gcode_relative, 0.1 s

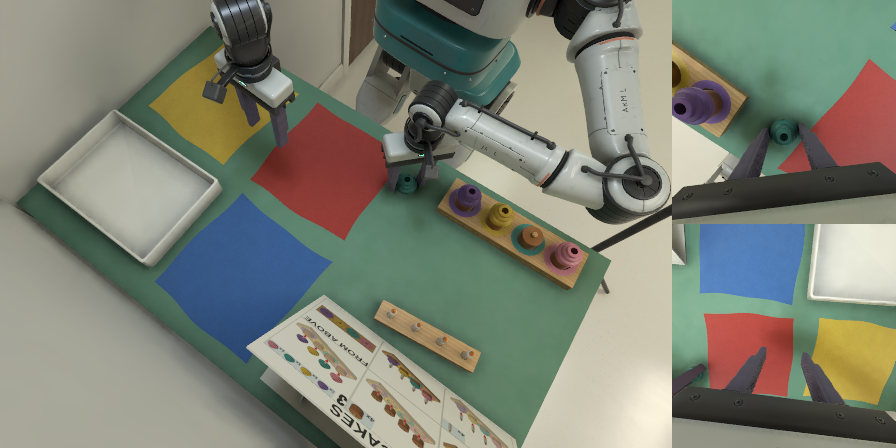R 476 -105 915, 0 0 -100, 0 -100 0, 64. L 334 145 794, 0 0 -100, 77 -64 0, 55. Base. Camera 749 289 1590, -28 -23 -93, -64 77 0

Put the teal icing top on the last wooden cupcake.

T2 G91 G1 X0.0 Y0.0 Z0.0 A0.0 B0.0 C0.0 S48.3
